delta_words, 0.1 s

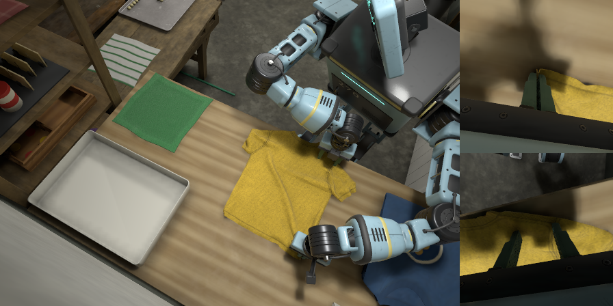R 401 969 488, 1 100 0, 89 -1 -46, 50. L 270 970 154, 0 100 1, -88 0 47, 3. Base. Camera 991, 4 89 46, 100 -4 0

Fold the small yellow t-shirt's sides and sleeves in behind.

R right 6 up 19 near 6 tipnear 1 tipright 1 close 1 L right 0 close 2
